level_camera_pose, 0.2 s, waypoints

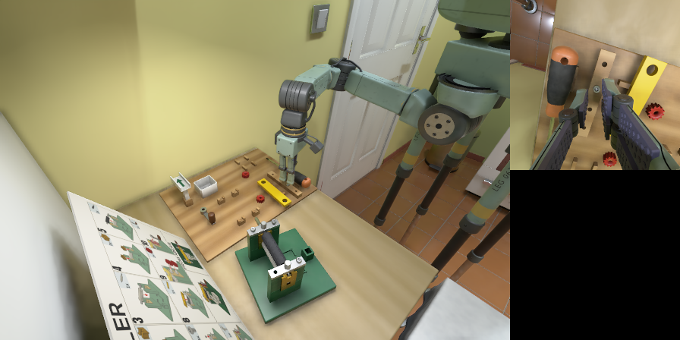R 98 470 568, 0 100 0, -57 0 -82, 16. Base. Camera 532, -1 62 78, 100 1 0
R524618392500600500443500418016 B500500500

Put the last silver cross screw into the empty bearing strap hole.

R524619392
